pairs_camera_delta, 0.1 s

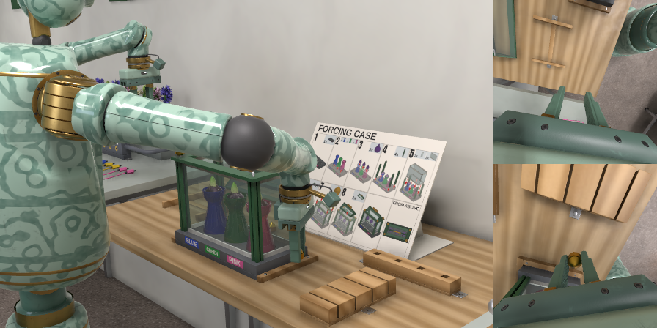R 110 192 1357, 5 97 25, -35 25 -90, 24. L -300 -159 1851, 5 97 24, -78 19 -60, 36. Base. Camera 600, -5 -97 -24

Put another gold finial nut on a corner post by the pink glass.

R: position x=-5 y=-51 z=-10 rotation rx=-0.1 ry=+0.0 rz=+0.2 grip=-4 | L: position x=+0 y=+0 z=+0 | base forward=+0 left=+0 turn_left=+0.0
